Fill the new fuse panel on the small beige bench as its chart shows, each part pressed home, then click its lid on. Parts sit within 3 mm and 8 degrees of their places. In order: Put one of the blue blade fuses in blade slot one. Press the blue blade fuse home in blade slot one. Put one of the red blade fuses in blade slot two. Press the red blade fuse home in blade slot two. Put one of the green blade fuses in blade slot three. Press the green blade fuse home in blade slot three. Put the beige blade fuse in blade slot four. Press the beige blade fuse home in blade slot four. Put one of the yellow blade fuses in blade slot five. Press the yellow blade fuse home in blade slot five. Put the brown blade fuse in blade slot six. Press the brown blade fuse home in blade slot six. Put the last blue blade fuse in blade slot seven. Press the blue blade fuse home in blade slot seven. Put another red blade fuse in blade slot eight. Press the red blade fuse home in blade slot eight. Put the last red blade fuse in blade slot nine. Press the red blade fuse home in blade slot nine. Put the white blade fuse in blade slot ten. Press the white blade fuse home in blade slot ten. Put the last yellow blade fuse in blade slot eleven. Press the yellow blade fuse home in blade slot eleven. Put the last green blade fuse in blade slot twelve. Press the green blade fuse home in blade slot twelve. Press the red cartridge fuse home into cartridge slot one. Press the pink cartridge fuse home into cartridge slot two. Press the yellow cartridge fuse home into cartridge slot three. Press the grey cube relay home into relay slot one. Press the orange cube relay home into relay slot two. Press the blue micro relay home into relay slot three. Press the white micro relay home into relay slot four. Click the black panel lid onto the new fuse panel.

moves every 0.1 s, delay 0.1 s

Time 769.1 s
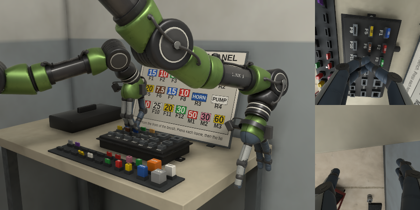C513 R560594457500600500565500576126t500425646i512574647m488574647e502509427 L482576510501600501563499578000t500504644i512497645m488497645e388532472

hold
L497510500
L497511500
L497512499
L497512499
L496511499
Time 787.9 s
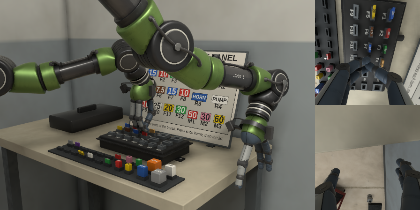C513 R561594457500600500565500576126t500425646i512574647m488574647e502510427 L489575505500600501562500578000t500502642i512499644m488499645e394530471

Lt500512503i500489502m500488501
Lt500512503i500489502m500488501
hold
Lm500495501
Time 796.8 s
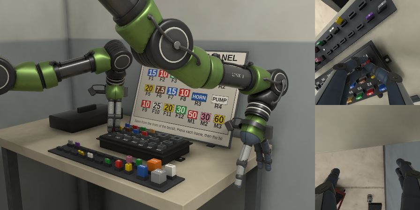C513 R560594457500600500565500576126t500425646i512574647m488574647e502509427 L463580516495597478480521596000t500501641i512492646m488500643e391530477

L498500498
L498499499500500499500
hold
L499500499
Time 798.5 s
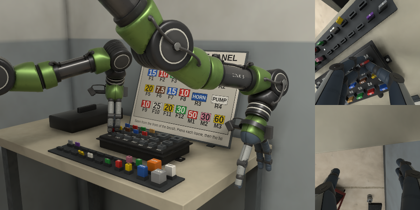C513 R561594457500600500565500576126t500425646i512574647m488574647e502510427 L463580516496597478480521596000t500505641i512486646m488496644e391531476

hold
hold
Li500501501
hold
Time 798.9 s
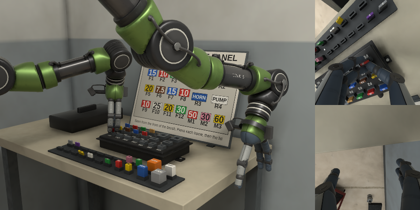C513 R561594457500600500565500576126t500425646i512574647m488574647e502510427 L463580516496597478480521596000t500505641i512486646m488495644e391531476

hold
Lt500503502m500495503
Lt500508504i500505500m500499503
Li500506500
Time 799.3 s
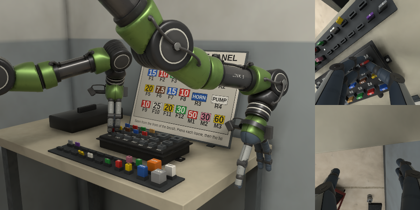C513 R561594457500600500565500576126t500425646i512574647m488574647e502510427 L463580516496597478480521596000t500506642i512486647m488493645e391531476

Lm500503501
Lt500505502i500501499m500499500
Lt500501501i500503498m500501499
Lt500498500i500505497m500503498
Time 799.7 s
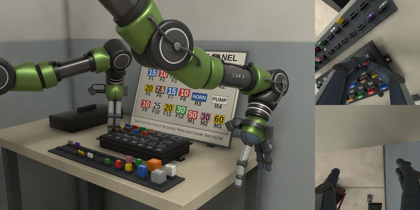C513 R561594457500600500565500576126t500425646i512574647m488574647e502510427 L463579516496597478480521596000t500508643i512490647m488495647e391531476

Lt500497499i500506497m500504498
Li500505498
Li500504499m500503499
hold
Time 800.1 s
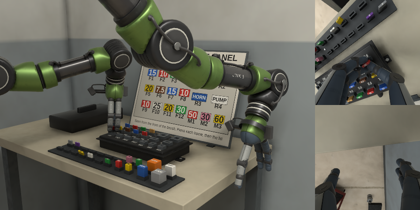C513 R561594457500600500565500576126t500425646i512574647m488574647e502510427 L463579516496597478480521596000t500506643i512492646m488496645e391531477

hold
L498493497
L497486493
L494483480
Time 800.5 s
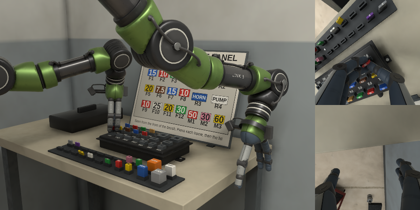C513 R561594457500600500565500576126t500425646i512574647m488574647e502510427 L463579516496597478480521596000t500507643i512492646m488497645e391531476

L491486465
L488493450500502499500
L487500444501504498500
L488512449501506497500
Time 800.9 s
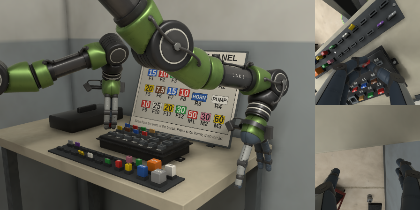C513 R561594457500600500565500576126t500425646i512574647m488574647e502510427 L461575504496598478481521596000t500507643i512492646m488497645e385533471

L490523460501508497500t500497499
L493530476500508496500
L496532489500507496500
L498525497500505497500
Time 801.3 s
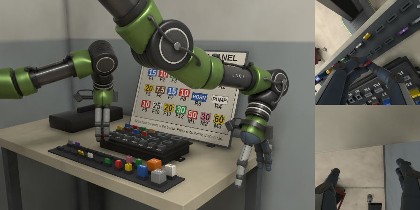C513 R560594457500600500565500576126t500425646i512574647m488574647e502510427 L458582491498598480490520598000t500507643i512492646m488497645e377534467

L499517499
hold
hold
hold
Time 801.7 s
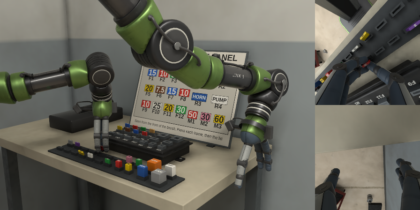C513 R561594457500600500565500576126t500425646i512574647m488574647e502510427 L459588491499598480494520598000t500507643i512492646m488497645e376535467

hold
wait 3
L498501500
L498502500
L498503500
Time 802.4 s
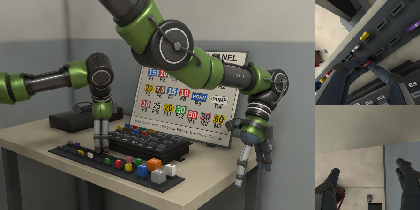C513 R561594457500600500565500576126t500425646i512574647m488574647e502510427 L458588491499598480494520598000t500507643i512492646m488497645e376535467

L498503500
hold
L499503499
hold
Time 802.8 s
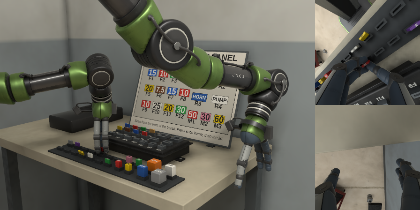C513 R560594457500600500565500576126t500425646i512574647m488574647e502510427 L458588491499598480494520598000t500506642i512491646m488497645e375535467

L498503499t500499500
Li500505498
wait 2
L498501499
L498500499
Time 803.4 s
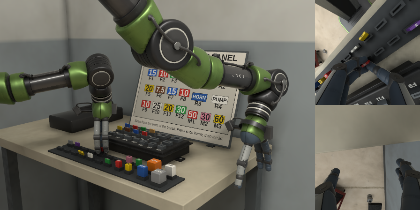C513 R560594457500600500565500576126t500425646i512574647m488574647e502510427 L458588491499598480494520598000t500506642i512492646m488497645e375535467

hold
hold
hold
hold
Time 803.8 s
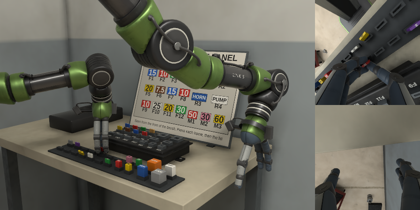C513 R561594457500600500565500576126t500425646i512574647m488574647e502510427 L458588491499598480494520598000t500506643i512492646m488497645e375535467

hold
L499500499
L499499499
hold
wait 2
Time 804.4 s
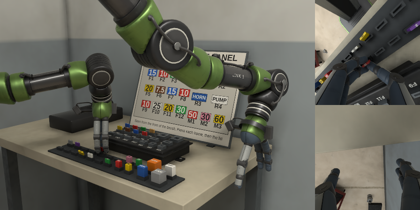C513 R561594457500600500565500576126t500425646i512574647m488574647e502510427 L458588491499598480494520598000t500507643i512492646m488497645e376535467

Lt500499500i500502500m500501500
Lt500499500i500499500m500499500
Lt500502500i500498500m500498500
hold
